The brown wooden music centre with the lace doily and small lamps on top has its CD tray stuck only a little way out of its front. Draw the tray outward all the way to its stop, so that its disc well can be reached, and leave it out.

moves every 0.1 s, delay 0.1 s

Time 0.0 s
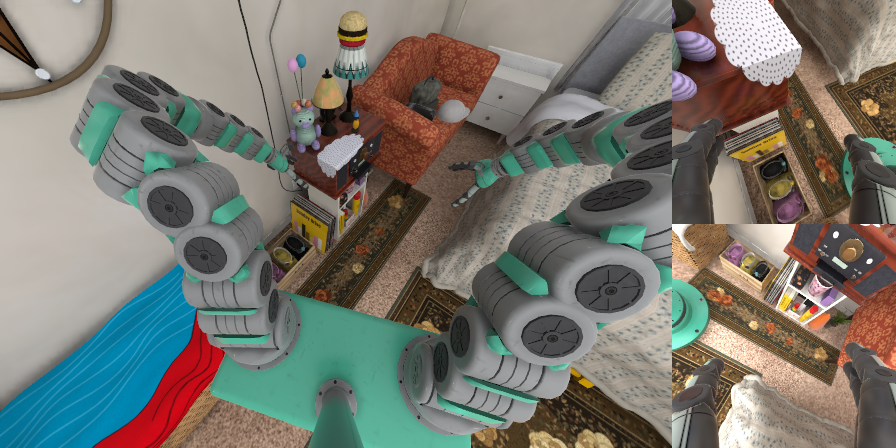C557 R610653393459586530512472595126t500425646i512574647m488574647e626552325 L463663419553581527541503409126t500575645i512426647m488426647e410561360

hold
R498502501500502501500t500506500i500494500m500494500
R494504505499505503500t500512500i500489500m500489500
R489507509498509506500t500511500i500489500m500489500
R484510514498513509500t500509499i500490499m500490499
R481512516498515510500t500507500i500489500m500489500
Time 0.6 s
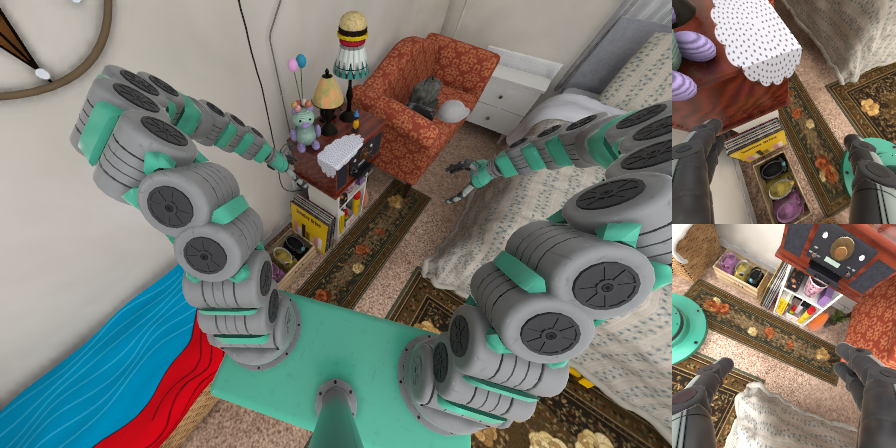C557 R604657398455583534530477593103t500439646i512559647m488559647e626556327 L463663418553581527541503409126t500575645i512426647m488426647e410561360

R481512517497516510500t500506500i500489500m500489500
R480512518497516510500t500506500i500488500m500488500
R480512517497515509500t500506500i500489500m500489500
R480512517497515509500t500507500i500489500m500489500
R481512517496515510500t500508500i500488500m500488500
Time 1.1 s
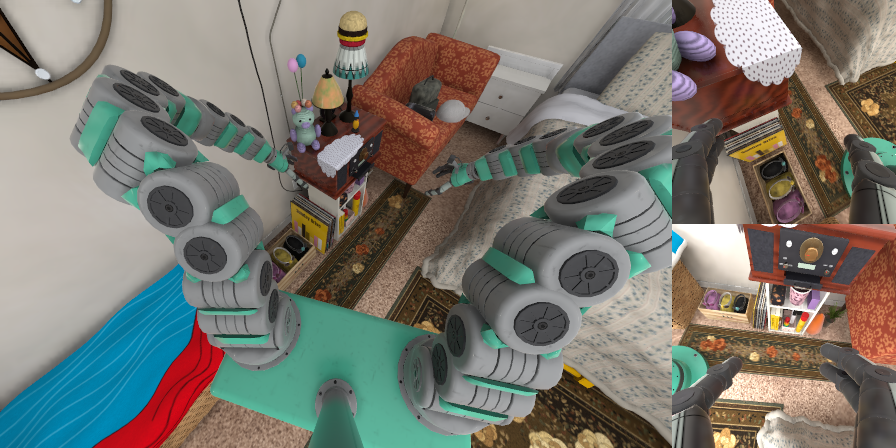C557 R593664407452577542558491581077t500448646i512543647m488543647e622564333 L463663418553581527541503409126t500575645i512426647m488426647e410561360

R480513517496515510500t500509500i500488500m500488500
R480513517496515510500t500509500i500488500m500488500
R480513517495515510500t500509500i500495500m500495500
R481512517495515509500t500509500i500495500m500495500
R481512517495515509500t500511500i500496500m500496500
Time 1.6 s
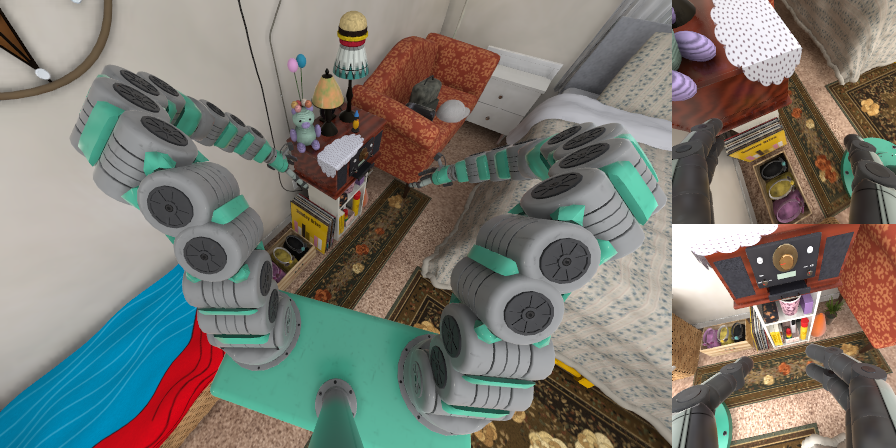C557 R583671417451572549578512562051t500462646i512531647m488531647e616573339 L463663418553581527541503409126t500575645i512426647m488426647e410561360

R480513517495515509500t500504500i500499500m500499500
R480513517494515509500t500508498i500491498m500491498
R480513517494515510500t500503500i500499500m500499500
R481513517494515510500t500505499i500497499m500497499
R481513517494515509500t500513497i500492498m500492498
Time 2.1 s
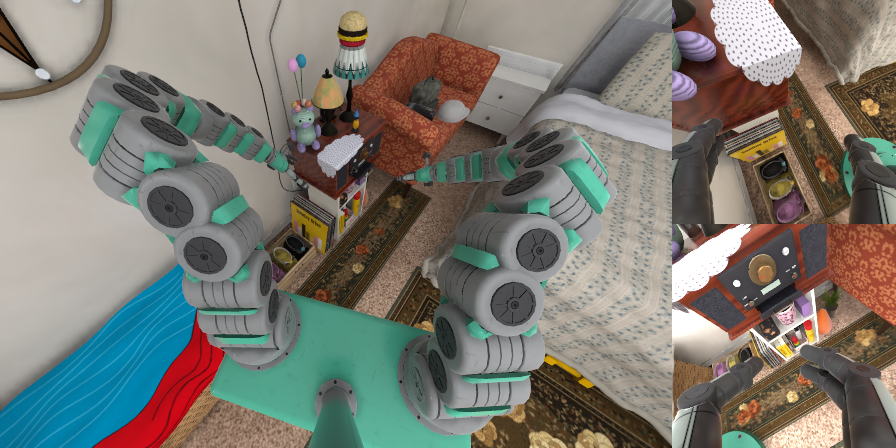C557 R573677426452569553587531538039t500469645i512526646m488526646e607581347 L463663418553581527541503409126t500575645i512426647m488426647e410561360

R481513517494514509500t500502500i500502500m500502500
R480514517494514509500
R481515518494515509500
R481514518494515510500
R481513518494515510500
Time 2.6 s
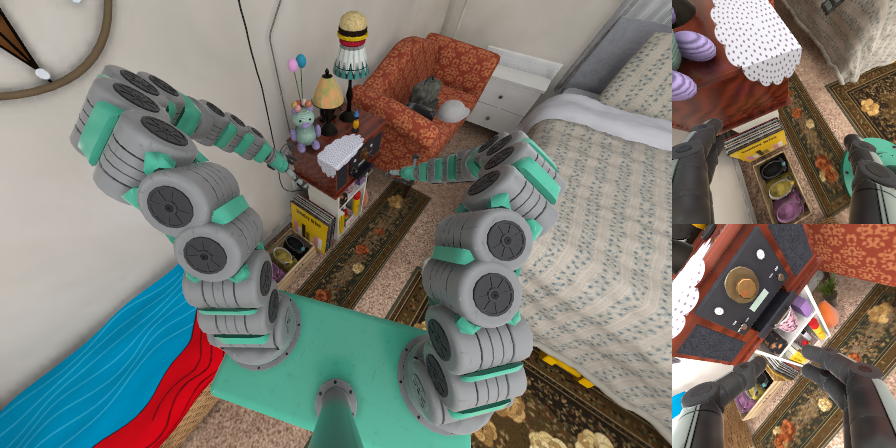C557 R562685437454568558585552506038t500472645i512527646m488527646e595589355 L463663418553581527541503409126t500575645i512426647m488426647e410561360

R481513518494514509500
R481515517494514509500
R482515518494515510500
R483513519494515510500
R483514519494514509500
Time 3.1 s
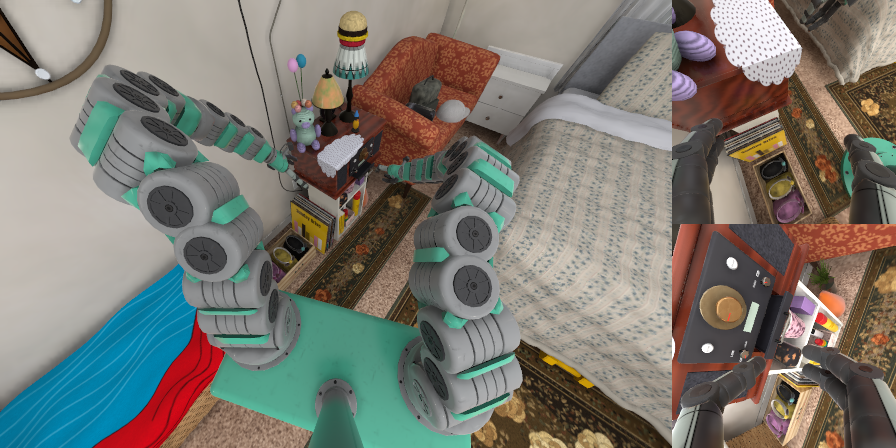C557 R553692446458567561573565480038t500472645i512527646m488527646e581597363 L463663418553581527541503409126t500575645i512426647m488426647e410561360

R484514517494514509500
R487512514494515510500
R490509510495512508500
R494506507497508505500
R497503504499505503500
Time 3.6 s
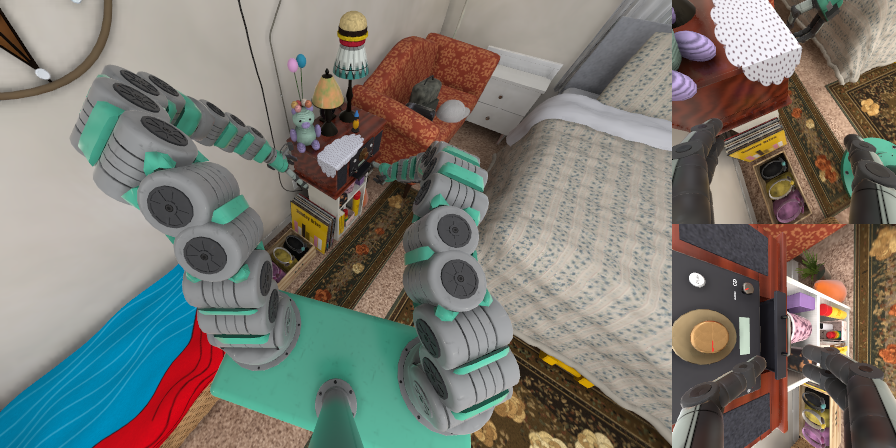C557 R547698453461567563556571458038t500472645i512527646m488527646e572603368 L463663418553581527541503409126t500575645i512426647m488426647e410561360

hold
hold
hold
hold
R497505506500499500500
R494511512
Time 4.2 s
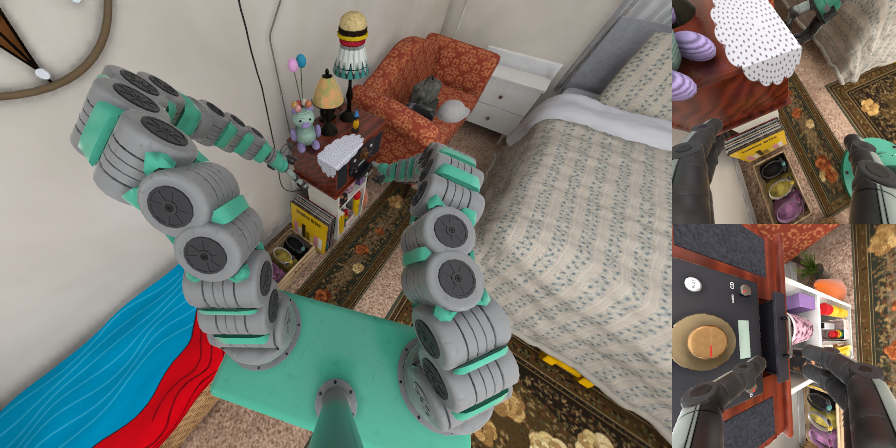C557 R546699455461567563555572457038t500472645i512528646m488528646e570605369 L463663418553581527541503409126t500575645i512426647m488426647e410561360

R491515515500499500500
R490517515
R491516513
R492512512
R493510507500500500500
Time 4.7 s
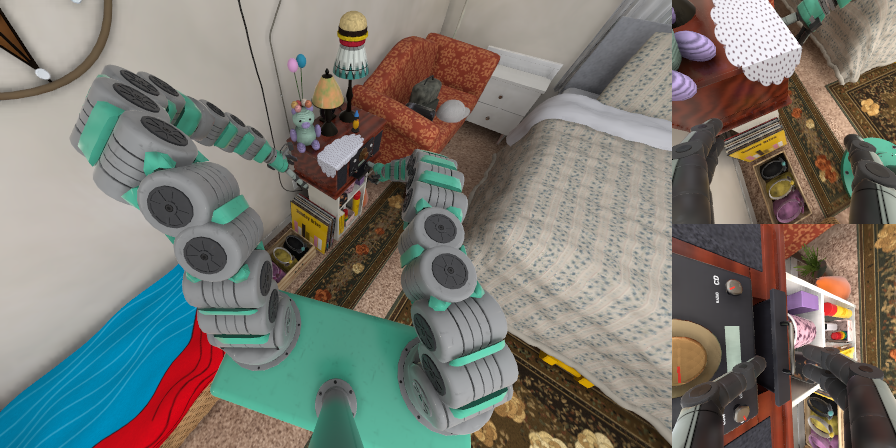C557 R542706462460567562555572458038t500472645i512528646m488528646e564615375 L463663418553581527541503409126t500575645i512426647m488426647e410561360

R496507504
hold
hold
hold
R500500501t500502500i500498500m500498500
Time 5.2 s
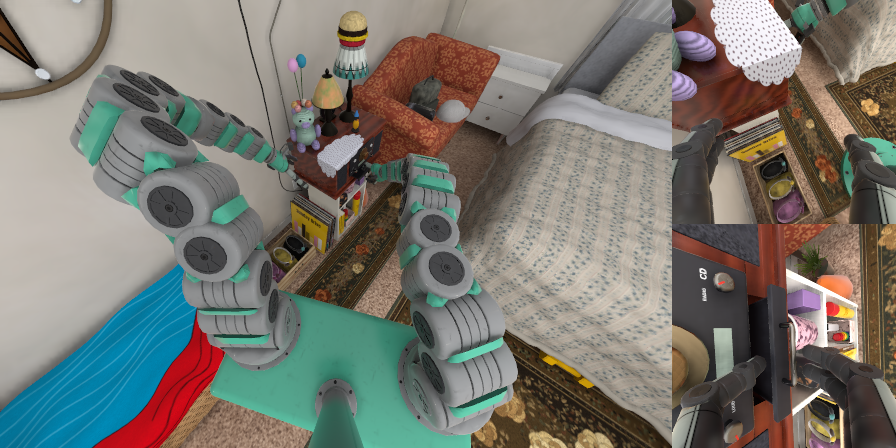C557 R541709463460567562555572457038t500472645i512528646m488528646e563617375 L463663418553581527541503409126t500575645i512426647m488426647e410561360

Rt500508500i500492500m500492500
Rt500511500i500489500m500489500
Rt500511500i500489500m500489500
Rt500501500i500500499m500500499
Rt500504498i500500499m500500499
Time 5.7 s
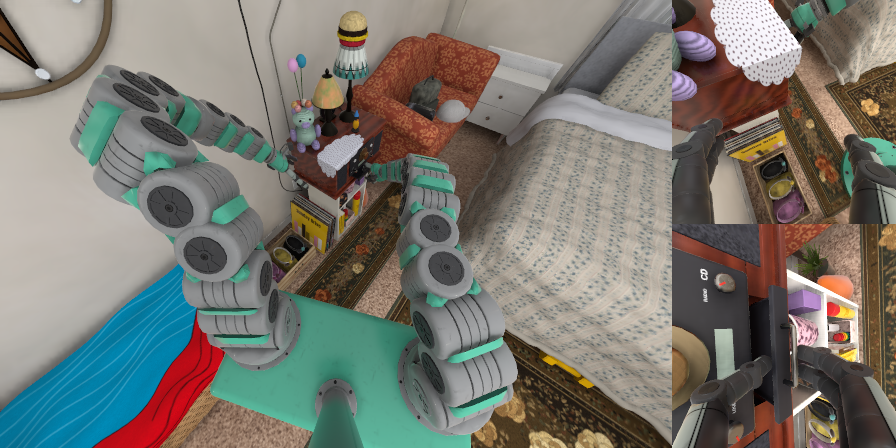C557 R541709464460567562555572458019t500481646i512517646m488517646e563617375 L463663418553581527541503409126t500575645i512426647m488426647e410561360

Rt500509495i500496497m500496497
Rt500512494i500492497m500492497
Rm500493498
Rt500511497i500493499m500490498
Rt500510497
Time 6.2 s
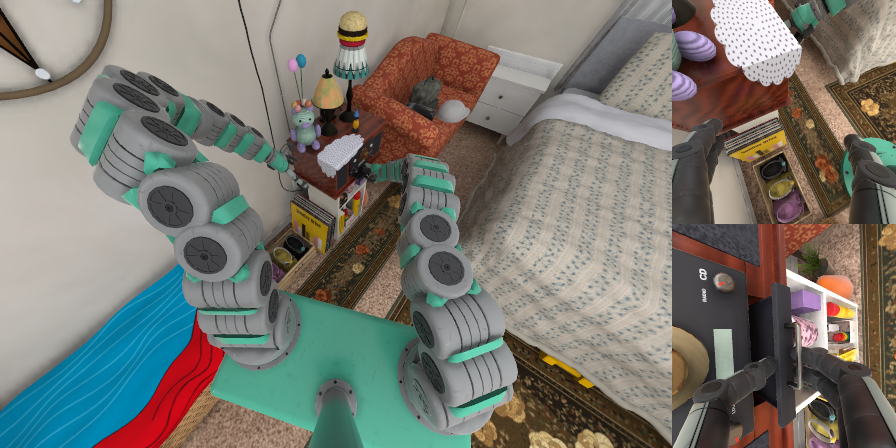C557 R541709464461567562555572457013t500485644i512515645m488517645e563617376 L463663418553581527541503409126t500575645i512426647m488426647e410561360

hold
Rt500512496i500493498m500489497
Ri500492498m500488497
Rt500512495
R500500500
R504500497
R509499493
R515499488
R521500484
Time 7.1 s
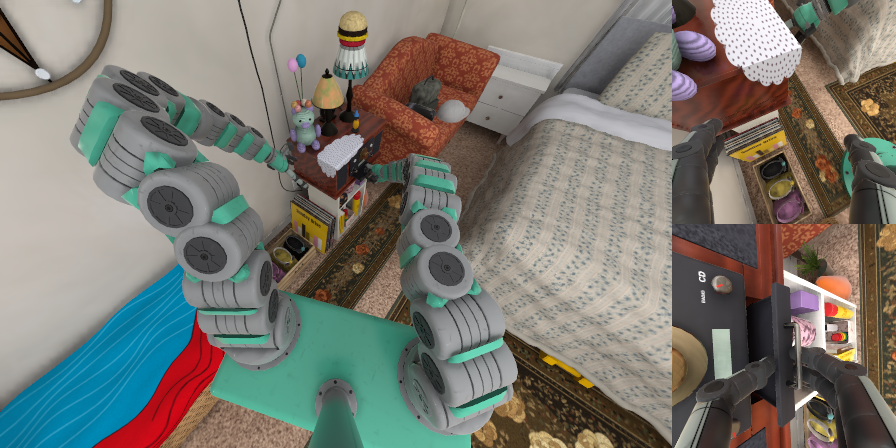C557 R543709462461567562555572458013t500485644i512514645m488517646e566616374 L463663418553581527541503409126t500575645i512426647m488426647e410561360

R524500482
R525500481500500500500
R522500483
R518499487
R514499490
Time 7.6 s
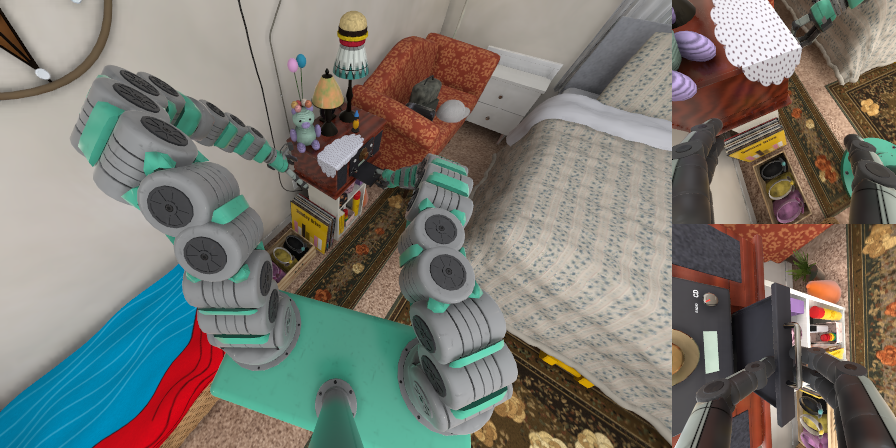C557 R555709452461567563555572458013t500485644i512514645m488516646e576613368 L463663418553581527541503409126t500575645i512426647m488426647e410561360

R511499493
R507499495
R506499496
hold
R504499498
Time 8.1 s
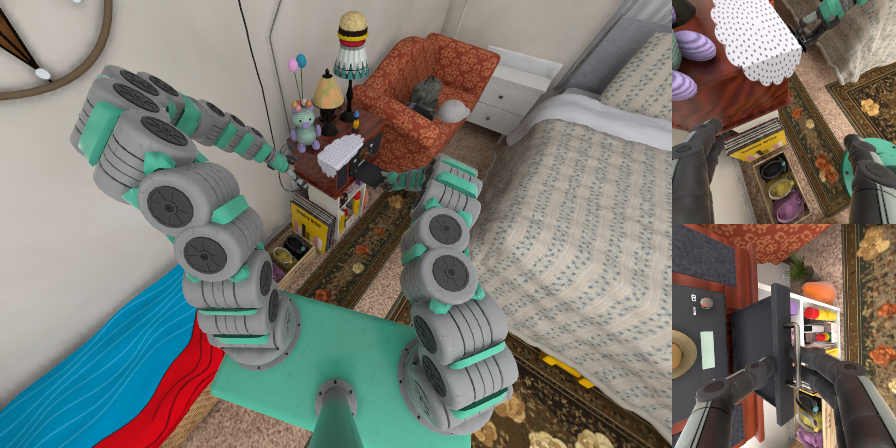C557 R559709450460567562556572458013t500484645i512513645m488515646e579613367 L463663418553581527541503409126t500575645i512426647m488426647e410561360

L500500500
hold
Rt500511495i500496498m500493497
Rt500504498i500499499m500498499
R503499499t500499500i500501500m500501500
R502499499t500499500i500501500m500502500
Rt500499500i500502500m500502500 L500500500
R501499499t500499499i500502499m500503500
R501499499t500496499i500506499m500506500
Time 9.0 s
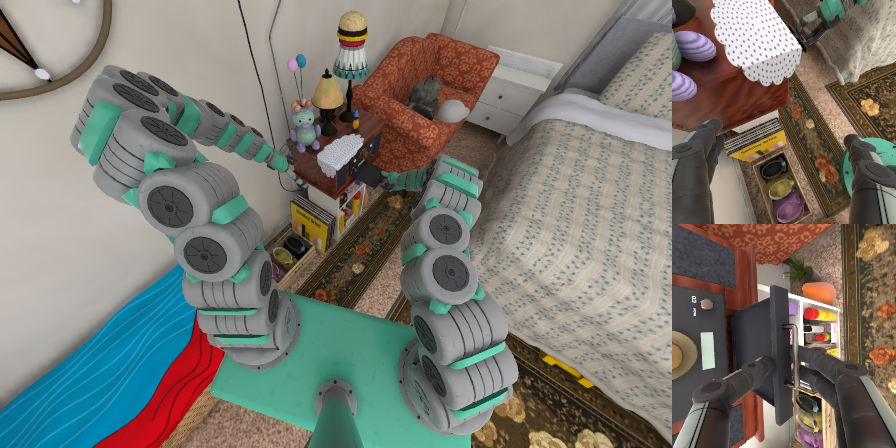C557 R559709450460567563555572458019t500480646i512516646m488517646e579613367 L463663418553581527541503409126t500575645i512426647m488426647e410561360

R501499498t500488500i500514500m500512501 L500500500
R502498497t500483500i500521500m500516501
R503495495t500482501i500522501m500519501
R506492491t500482500i500519500m500519500
R512486483t500483500i500516501m500519500
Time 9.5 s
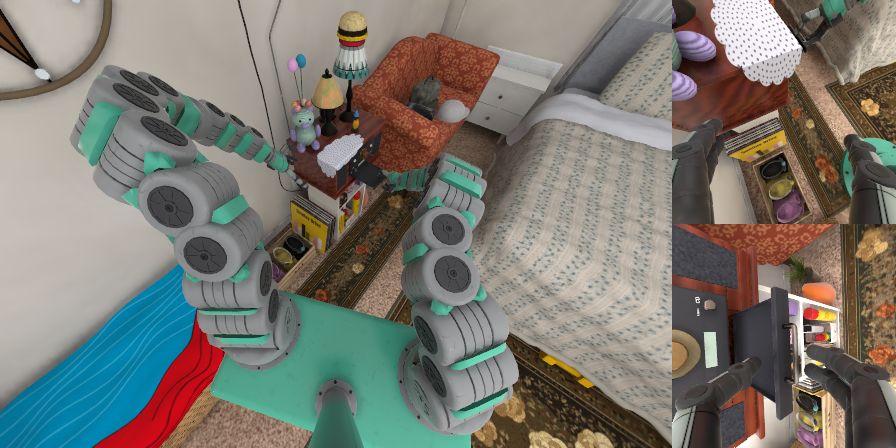C557 R561706447461567563555572458063t500459646i512541646m488538647e581610365 L463663418553581527541503409126t500575645i512426647m488426647e410561360

R519480476t500482500i500516500m500519500
R528477471t500482500i500517500m500519500
R531481467t500483500i500518500m500519500
R530483471t500483500i500517500m500517500
R524489476t500490500m500512499
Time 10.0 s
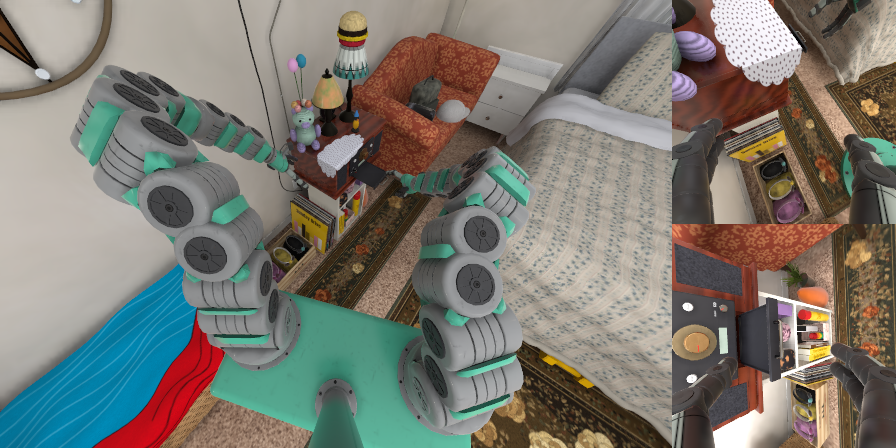C557 R574696431461567563555572458119t500432646i512568647m488568647e601598351 L463663419553581527541503409126t500575645i512426647m488426647e410561360

R516494487t500494500i500506500
Rt500497500
Ri500501500
hold
R500500500
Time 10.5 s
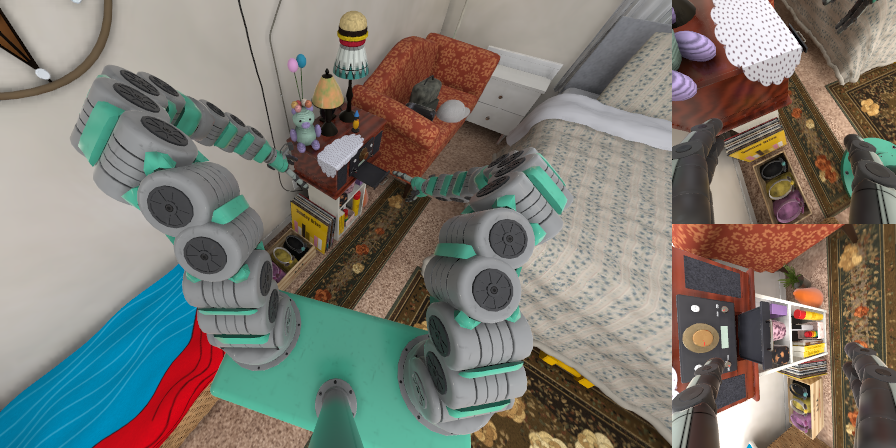C557 R578695428461567563555572458126t500425646i512574647m488573647e606596348 L463663418553581527541503409126t500575645i512426647m488426647e410561360

hold
hold
hold
hold
hold
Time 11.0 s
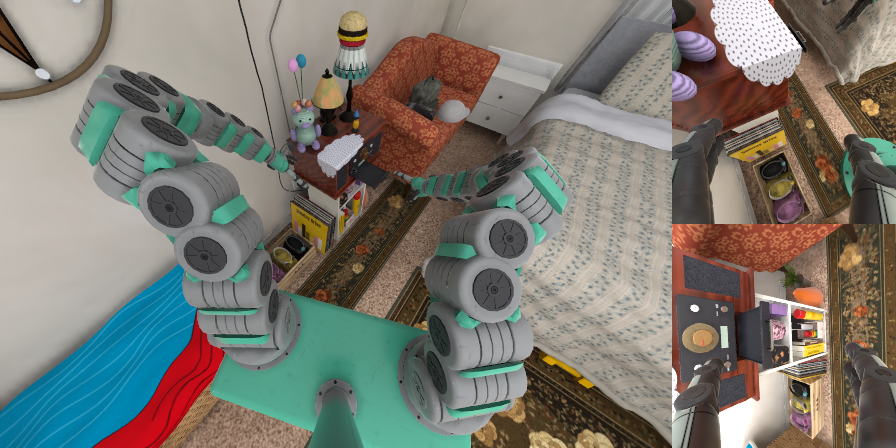C557 R578695428461567563555572458126t500424646i512574647m488573647e606596348 L463663419553581527541503409126t500575645i512426647m488426647e410561360

hold
hold
hold
hold
hold
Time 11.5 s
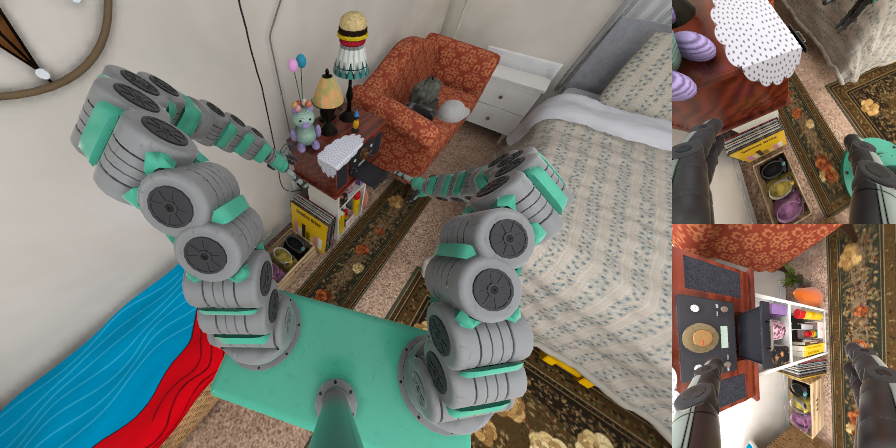C557 R578695428461567563555572458126t500424646i512574647m488573647e606596348 L463663419553581527541503409126t500575645i512426647m488426647e410561360

done
